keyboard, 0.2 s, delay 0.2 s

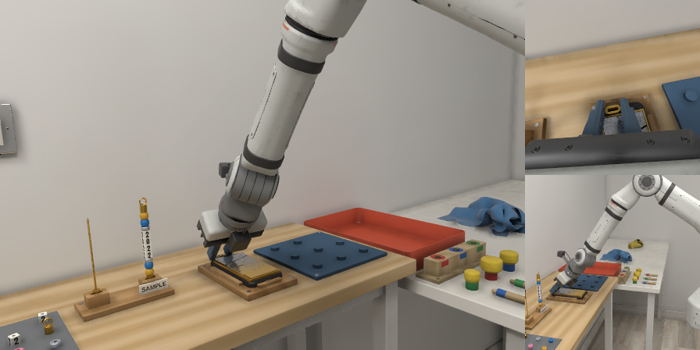R -96 283 825, -33 72 61, 88 0 47, 23. Camera 320, -1 17 99, 100 5 0

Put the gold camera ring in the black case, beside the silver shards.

> f3 x10
